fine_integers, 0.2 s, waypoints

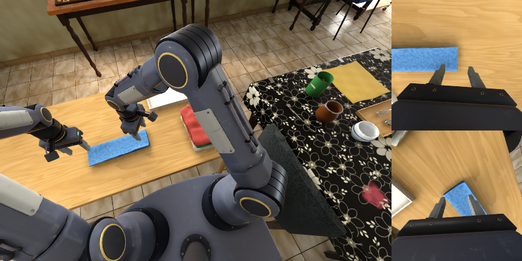R 435 82 88, 0 1 -100, -87 49 0, 55. L 427 322 98, 1 1 -100, 6 100 1, 56. Base. Camera 34 -20 726, 45 -16 -88, -33 -94 0
43526,8172,8833,-15876,27010,98,5513,42744,32186,9794,939,31354,199,5570,0,0,0

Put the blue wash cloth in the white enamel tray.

43489,7888,9360,-14476,27872,-3,5213,42902,32149,9599,-293,31409,57,5570,-7,-14,0
